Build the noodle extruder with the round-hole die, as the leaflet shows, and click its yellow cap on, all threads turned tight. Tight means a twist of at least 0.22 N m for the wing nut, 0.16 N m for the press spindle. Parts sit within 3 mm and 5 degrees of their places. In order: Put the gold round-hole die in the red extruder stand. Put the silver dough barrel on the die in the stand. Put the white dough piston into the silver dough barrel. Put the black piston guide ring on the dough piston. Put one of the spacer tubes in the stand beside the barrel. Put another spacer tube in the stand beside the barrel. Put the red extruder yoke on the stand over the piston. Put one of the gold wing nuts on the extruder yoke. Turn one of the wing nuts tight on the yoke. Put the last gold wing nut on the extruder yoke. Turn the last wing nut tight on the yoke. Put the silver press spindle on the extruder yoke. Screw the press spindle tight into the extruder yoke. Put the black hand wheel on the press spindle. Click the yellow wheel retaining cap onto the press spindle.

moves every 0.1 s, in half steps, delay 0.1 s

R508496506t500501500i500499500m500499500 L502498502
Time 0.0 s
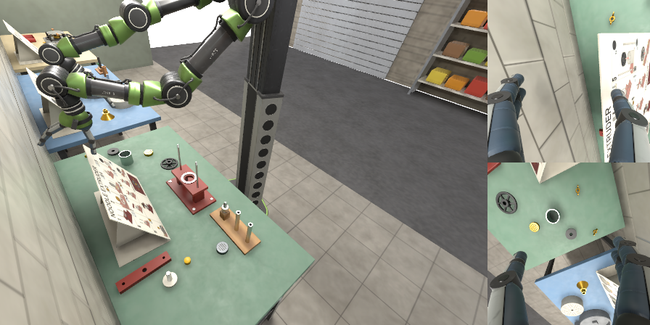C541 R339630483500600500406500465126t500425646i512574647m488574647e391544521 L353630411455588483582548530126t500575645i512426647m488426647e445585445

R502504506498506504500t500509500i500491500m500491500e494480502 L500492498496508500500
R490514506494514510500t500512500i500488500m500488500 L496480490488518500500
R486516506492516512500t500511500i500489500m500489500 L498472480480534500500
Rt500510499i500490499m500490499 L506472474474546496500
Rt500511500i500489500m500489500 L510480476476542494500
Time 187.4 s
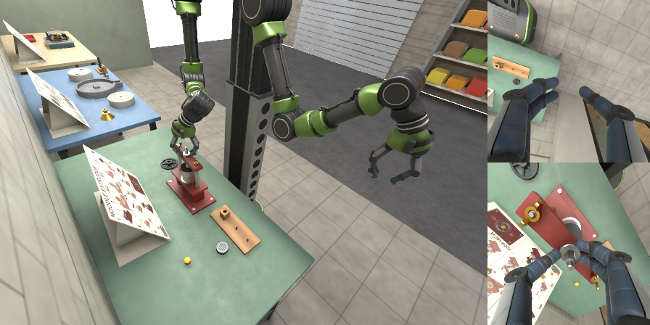C541 R449649435500600499600500509022t500480644i512519646m488519646e446608519 L602595360500600500584500446030t500524646i512477647m488477647e546597420

hold
Rt500515495i500489496m500488496 Lt500504500i500496500m500496500
Rt500505499i500496499m500496499 Lt500512500i500487500m500487500
Rt500499500i500501500m500501500 Lt500514500i500486500m500486500
R500498502t500498500i500502500m500502500
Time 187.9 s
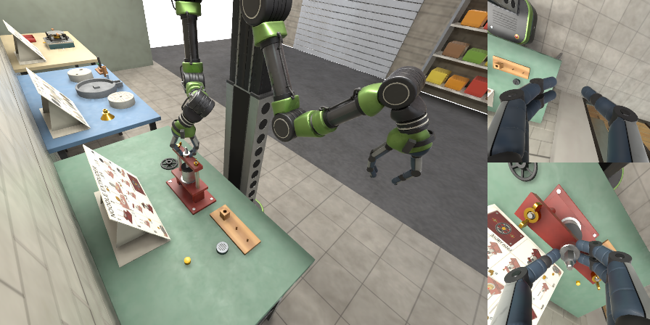C541 R449648434500600499600500508024t500479645i512519646m488520646e446608519 L602595360500600500584500446048t500533646i512468647m488468647e546597420

Rt500497500i500503500m500504500
Rt500497500i500504500m500505500
Rt500491500i500510500m500508500
Rt500493500i500508500m500507500
Rt500494500
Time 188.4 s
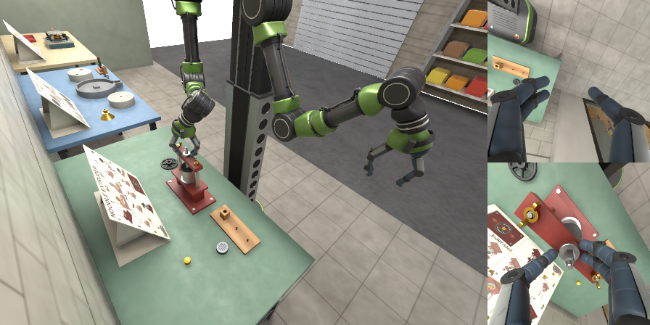C541 R449648434500600499600500508040t500471645i512528646m488527646e446608519 L602595360500600500584500446058t500539646i512463646m488463646e546597420

hold
R500496504 L496498504
R500474504m500501500 L474504508500502500500
R500446502 L448510514500504500500
R494416496496494500500 L416516522500506500500
R482398494492488502500 L394520528500508500500
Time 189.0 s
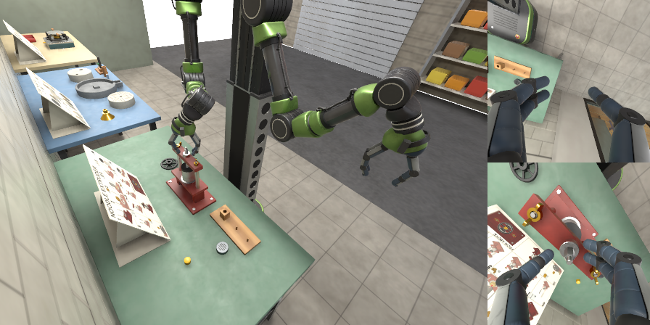C541 R449643434500600499600500508044t500469645i512530646m488530646e446607518 L597597361500600500583500444058t500539646i512463646m488463646e541599423

R452398508492488502500 L378524529500508500500
R424412528494492504500 L372528531500508500500
R402440552498500502500 L370528531500508502500
R392466570502506502500 L368528531500510502500
R390484580506514500500 L370528531500510502500
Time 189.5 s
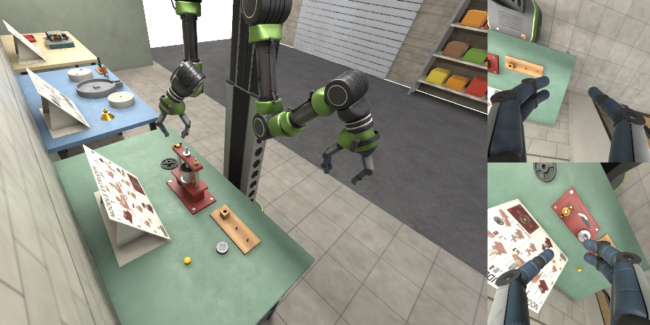C541 R435624439499600495599502514045t500469645i512530646m488530646e443608522 L570603367501600499580499440059t500539646i512463646m488463646e525607435

R390494584508518498500 L370528531500510502500
R390496582506518498500 L370528533500510502500
R388498582504518498500 L370528533500510502500
R388498582504518500500 L370528535500510502500
R390498584502518502500 L372528537500510502500
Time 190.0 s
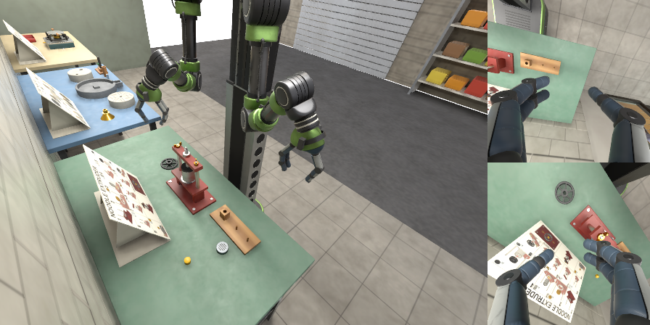C541 R411623456501600499600499501045t500469645i512530646m488530646e439610532 L540609373500600499575499434059t500539646i512463646m488463646e516610452

R394496588502522502500 L372528541500508502500
R400496596500524502500 L374530545502508502500
R410496604500532502500 L376530551502510502500
R420496612500540502500 L378530555500510502500
R429496620502546502500 L382530562500510502500
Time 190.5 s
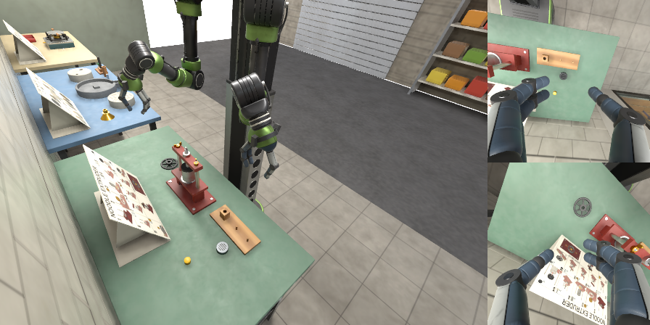C541 R388622476501600499598499482045t500469645i512530646m488530646e441610540 L512616383501600500570499429059t500539646i512463646m488463646e517610465

R439496626502550502500 L384530564500510502500
R453498630502550502500 L386532570502510502500
R463498634502552502500 L386532572500510502500
R475498636502552500500 L384530568496512504500
R483496638502554500500 L380528561492516506500
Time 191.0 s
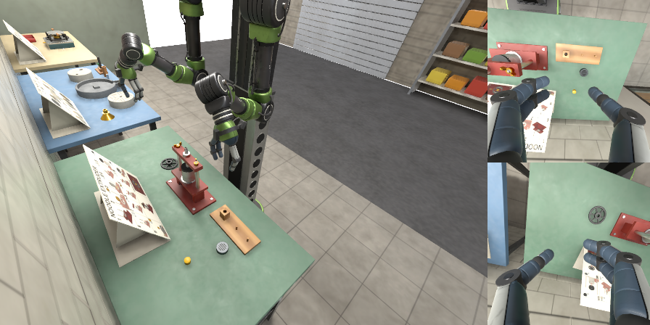C541 R376622504500600499585499448045t500469645i512530646m488530646e447610545 L486622397501600498564498423059t500539646i512463646m488463646e525609468

R491496638502556500500 L378526559492520510500
R497496638502558502500 L378524559490522512500
R499500640502558502500 L380524563492522514500
R501504640502560500500 L382524568492520514500
R501518638502558500500 L386522574496520514500
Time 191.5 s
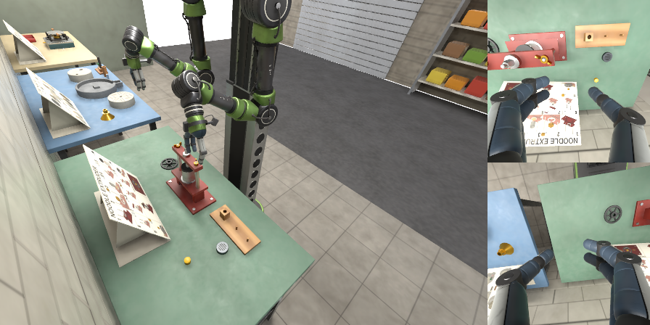C541 R374621534500600499556499417045t500469645i512530646m488530646e455609543 L460628410494599491552495415059t500539646i512463646m488463646e525609462

R499534630502556500500 L390522580498520516500
R500562608502546500500 L394522586500520516500
R500582582502536500500 L398524590502518514500
R502586552502522500500 L404524594504516514500
R502576528 L408524598504516512500
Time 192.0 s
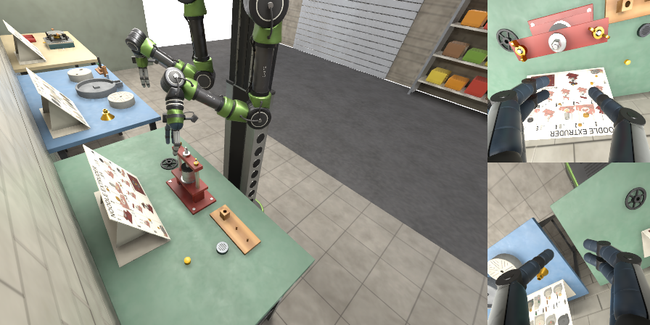C541 R374632558500600498524498403045t500468645i512530646m488530646e458608538 L436633428483598490540498408059t500539646i512463646m488463646e517610458

R502550510502504502500 L412524602506514512500
R502524502502502502500 L414526606508514510500
R502508500 L418526608510512508500
L422528610510512506500
L426530612510510504500
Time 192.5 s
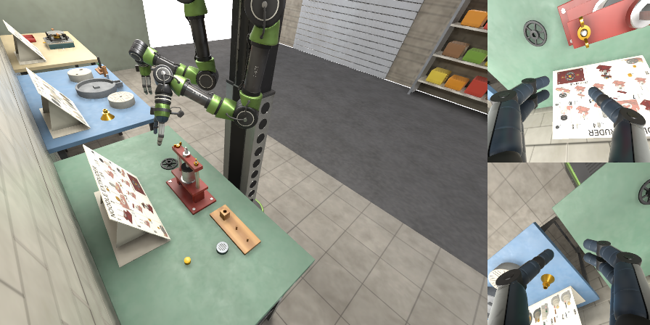C541 R374641560500600499521500402045t500469645i512530646m488530646e461608538 L417639450475597496530504405059t500539646i512463646m488463646e505610459

L432534614510506502500
L446550610512502496500
L466568602512498490500
L490592584508494482500
L514608564504492476500
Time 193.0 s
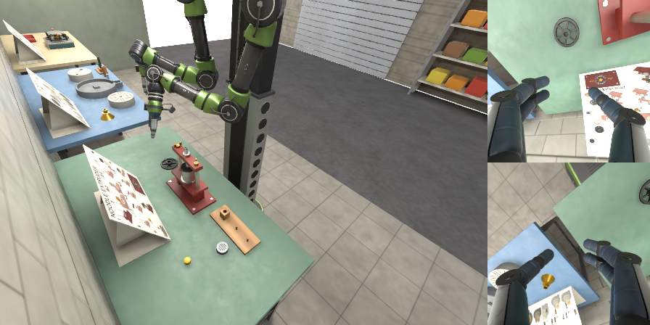C541 R374641560500600500521500402045t500469645i512530646m488530646e461608538 L404651474478598503528509405059t500539646i512463646m488463646e492607465

L536616542500488472500
L548618524496488470500
L544618510496492476500
L530616506496498484500
L516602504498502492500
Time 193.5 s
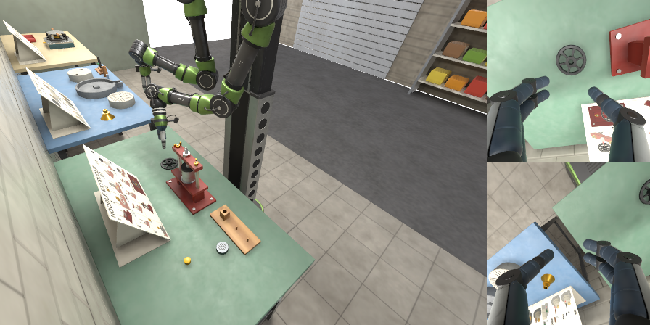C541 R374641560500600500521500402045t500469645i512530646m488530646e461608538 L411677482498600500536501407059t500539646i512463646m488463646e485605469

L506582502500504498500
L504550500
L502522500
hold
hold
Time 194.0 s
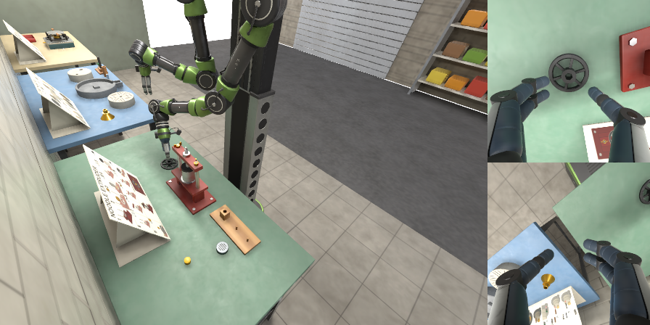C541 R374641560500600500521500402045t500469645i512530646m488530646e461608538 L412690482500600500535500406059t500539646i512463646m488463646e482603470

hold
hold
hold
R504498500 L502500498
R506498498 L504500496
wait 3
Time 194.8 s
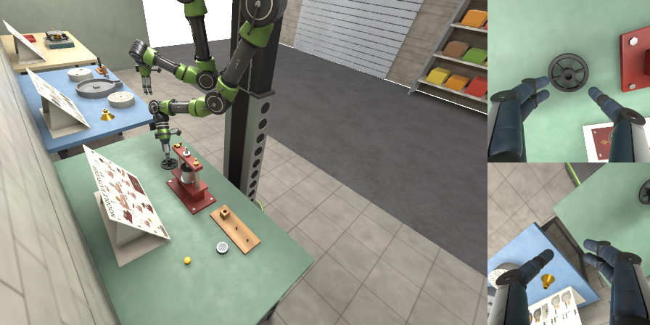C541 R374641560500600500520500402045t500469645i512530646m488530646e461608538 L413690482500600500535500406059t500539646i512463646m488463646e482603470

hold
R502498500 L502518500t500495500i500505500m500505500
L504538500
L504554498t500495500i500505500m500505500
L502558498t500495500i500505500m500505500
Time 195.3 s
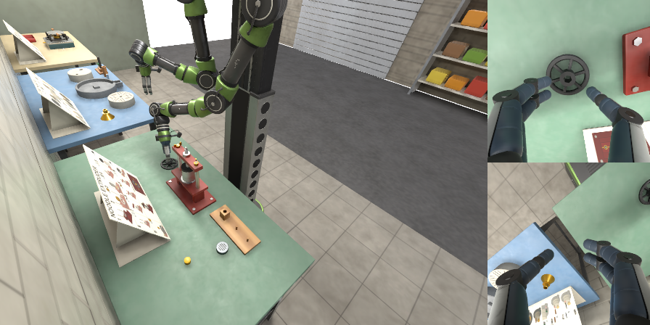C541 R374641560500600500521500402045t500469645i512530646m488530646e461608538 L413696482500600500535500406050t500535646i512467647m488467647e479602471

L502550500t500495500i500505500m500505500
L502538500t500494500i500505500m500505500
L504522500t500494500i500505500m500505500
Lt500494500i500505500m500505500
Lt500494500i500505500m500505500
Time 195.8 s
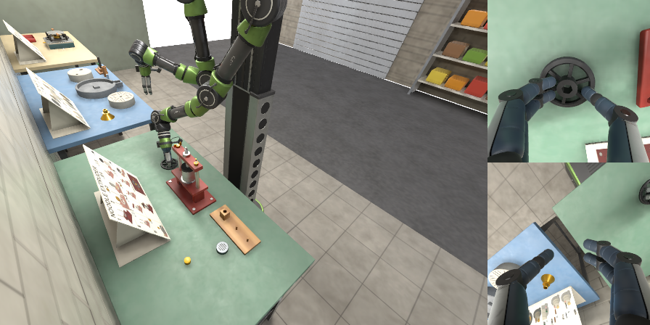C541 R374641560500600500521500402045t500469645i512530646m488530646e461608538 L413704481500600500535500406036t500527646i512474647m488474647e473599473

Lt500494500i500505500m500505500
Lt500494500i500505500m500505500
Lt500494500i500505500m500505500
Lt500499500i500505500m500505500
Lt500496498i500502499m500502499
Lt500491496i500506498m500506498
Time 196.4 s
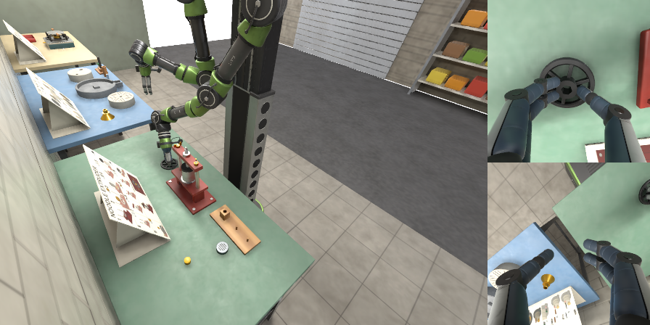C541 R374641560500600500521500402045t500469645i512530646m488530646e461608538 L413704481500600500535500406025t500521646i512479647m488479647e473599473

Lt500485494i500508497m500508497
Li500509497m500510497
L502494500i500510497
L502474500t500488496
L502448498498502500500
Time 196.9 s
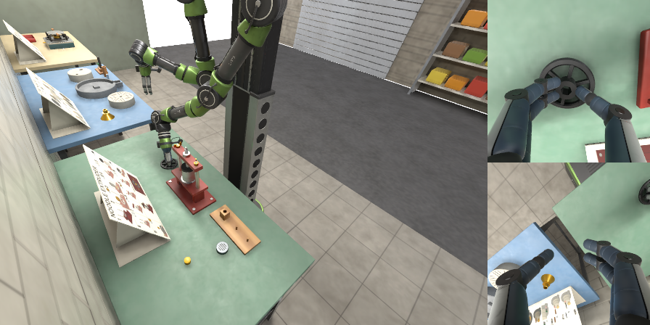C541 R374641560500600500521500402045t500469645i512530646m488530646e461608538 L413703481500600500535500406022t500519645i512480646m488479647e475600473

L502418490498510500500
L502396482500516500500
L504380474500524500500
L506374466500530500500
L508370460500536500500
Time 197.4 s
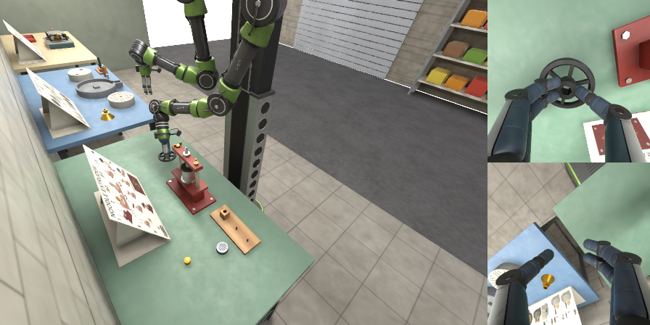C541 R374641560500600500521500402045t500469645i512530646m488530646e461608538 L413684478500600500524500403022t500519645i512480646m488479647e489606467

L512372456500538500500
L516372452498538498500
L522374448498538498500
L528376446498538500500
L534380444498538500500
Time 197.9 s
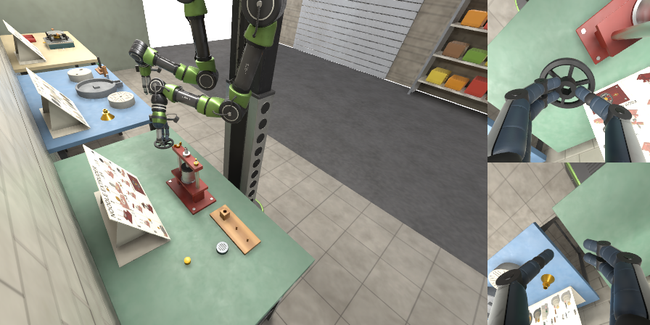C541 R374641560500600499521500402045t500469645i512530646m488530646e461608538 L416656468500600500497500400022t500519645i512480646m488479647e500609462

L546388442500536500500
L556398436498536500500
L572418426498534500500
L584438416498532500500
L594452412498530498500t500489496m500511496
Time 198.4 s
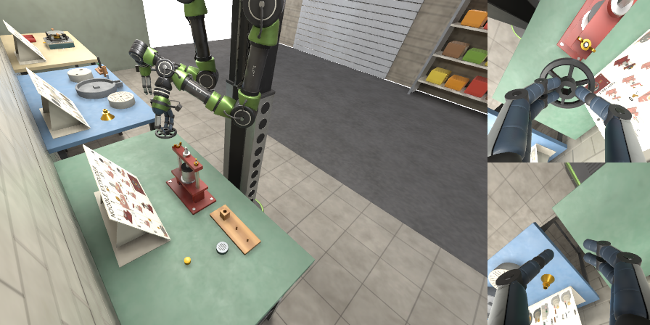C541 R374641560500600499521500402045t500469645i512530646m488530646e461608538 L427634454500600500470500405022t500519645i512480646m488479647e514610458

L598460414500528500500
L596474418500528500500
L588490426498526500500
L562516448498518500500
L534536472
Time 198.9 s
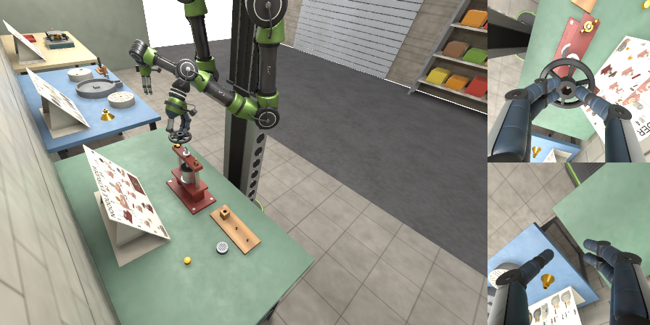C541 R374641560500600500521500402045t500469645i512530646m488530646e461608538 L447628436500600500450500413022t500519645i512480646m488479646e535608460

L514534490
hold
hold
L500500502
hold
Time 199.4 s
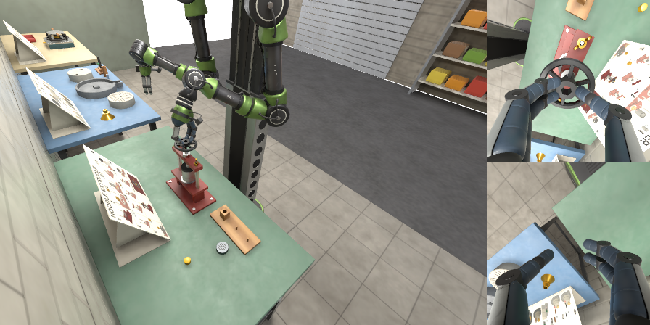C541 R374641560500600500521500402045t500469645i512530646m488530646e461608538 L450633434500600500448500414022t500519645i512480646m488479646e539607461

hold
L500504500
L500508498500496500500
L500512498
L500512500
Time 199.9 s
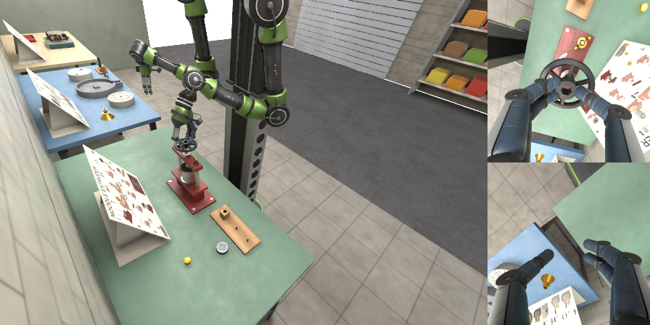C541 R374641560500600500521500402045t500469645i512530646m488530646e461608538 L449634434500600500450500414022t500519645i512480646m488479646e539607461

L502514502
L502514502
L502514500
L502512500
L502514500
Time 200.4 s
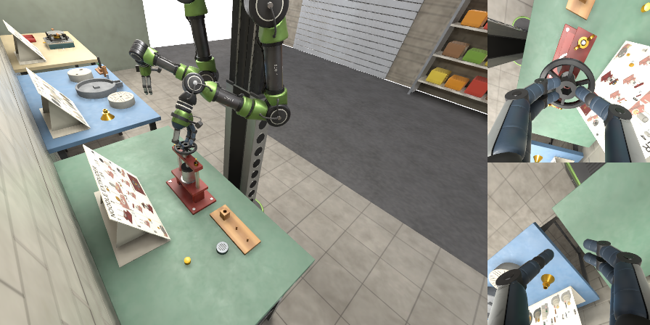C541 R374641560500600500521500402045t500469645i512530646m488530646e461608538 L449637434500600500450500413022t500519645i512480646m488479646e540607461

L502514500
L502514500
L502512502
L502512502
L502512502
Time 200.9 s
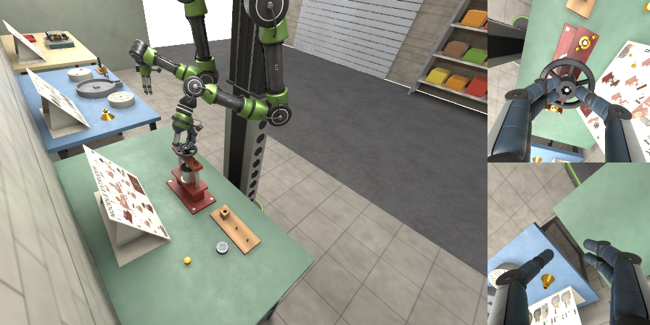C541 R374641560500600500521500402045t500469645i512530646m488530646e461608538 L449640434500600500450500413022t500519645i512480646m488479646e541606461

L502514500
L502514500
hold
hold
hold
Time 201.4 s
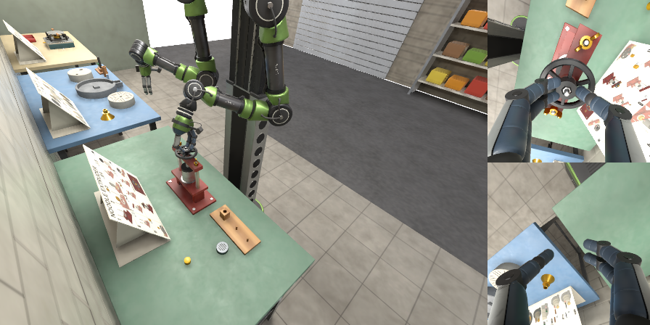C541 R374641560500600500521500402045t500469645i512530646m488530646e461608538 L449643434500600500450500413022t500519645i512480646m488480646e541606461

Lt500493498i500507498m500508498
Lt500498499i500502499m500502499
Lt500501500i500499500m500499500
Lt500502500i500497500m500497500
Lt500503500i500496500m500496500
Lt500504500i500495500m500495500
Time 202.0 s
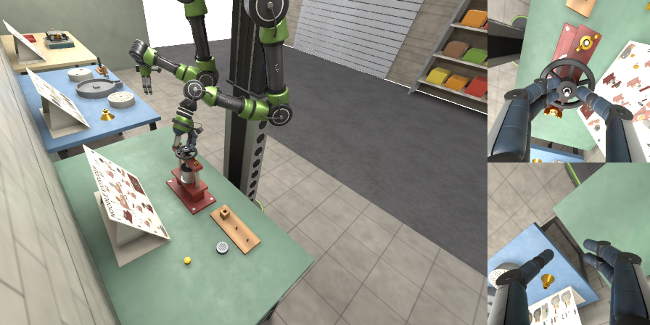C541 R374641560500600500521500402045t500469645i512530646m488530646e461608538 L449643434500600500450500413027t500522645i512478646m488478646e542606461

Lt500512500i500489500m500490500
L500498502
hold
hold
hold
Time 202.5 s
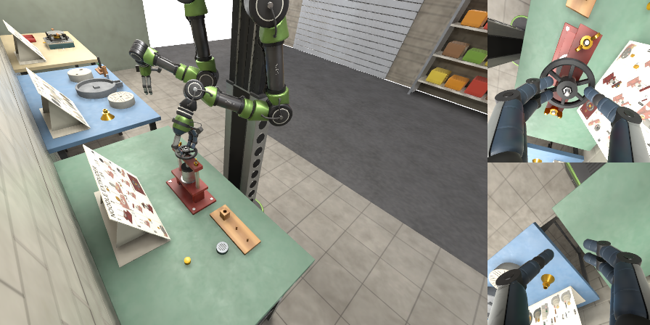C541 R374641560500600500521500402045t500469645i512530646m488530646e461608538 L449643434500600500450500413048t500533645i512468646m488468646e541606461

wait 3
L502494500
L502474498
L500452494500498500500
L498430478500494500500
L494428458500492500500
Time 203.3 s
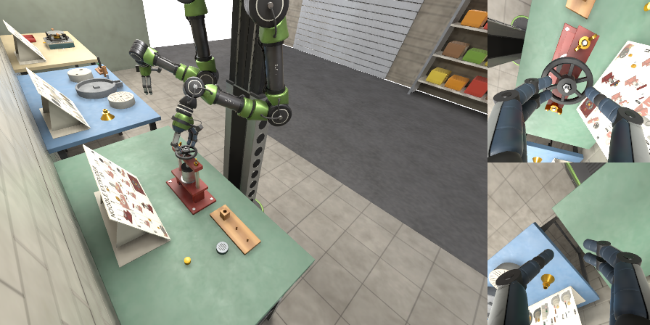C541 R374641560500600500521500402045t500469645i512530646m488530646e461608538 L449637433500600500451500413050t500534645i512467646m488467646e539607461

L490462428500490500500
L488506406500490498500
L488546394500488498500
L488566394498488500500
L492576398498488500500
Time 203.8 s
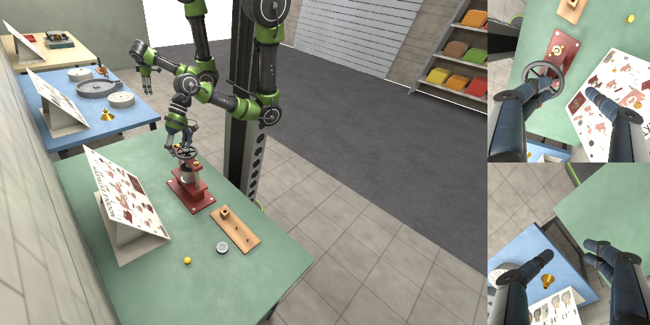C541 R374641560500600500521500402045t500469645i512530646m488530646e461608538 L447635416501600501458501409050t500534645i512467646m488467646e528609463

L494580400498490502500
L500580400498490502500
L504582402498490502500
L510582402498488500500
L516582404498488500500
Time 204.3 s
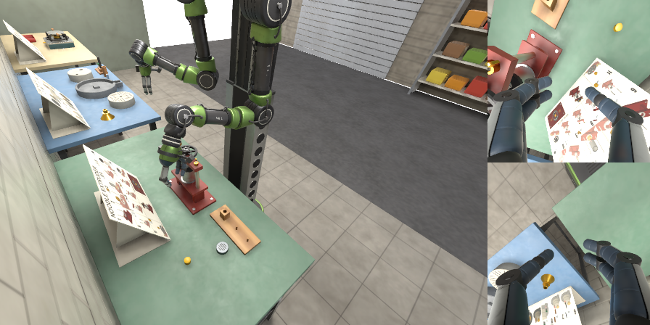C541 R374641560500600500521500402045t500469645i512530646m488530646e461608538 L446653394500600501465501406050t500534645i512467646m488467646e519610461

L522582402496488500500
L526582404498490500500
L532582406498490500500
L536580408498490502500
L540580408498488502500
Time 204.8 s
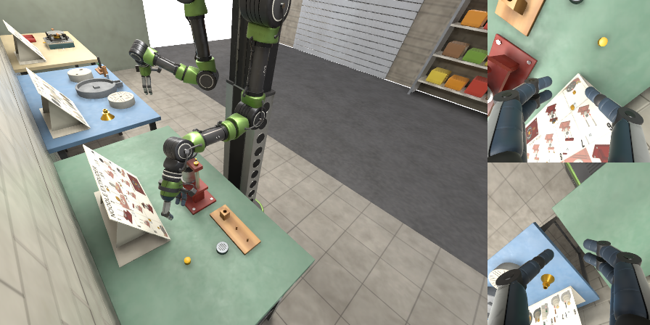C541 R374641560500600500521500402045t500469645i512530646m488530646e461608538 L451671372500600501473501404050t500534645i512467646m488467646e511610453

L542578412498488500500
L540576416498490500500
L538570422498490500500
L532558436498492500500
L524544452498494500500
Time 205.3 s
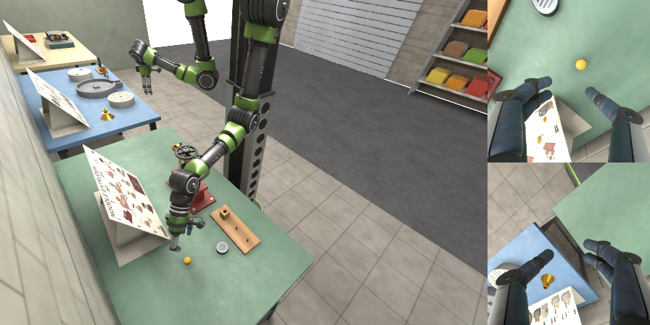C541 R374641560500600500521500402045t500469645i512530646m488530646e461608538 L460687353500600501481501402050t500534645i512467646m488467646e505608440

L516526472
hold
hold
hold
L500498502
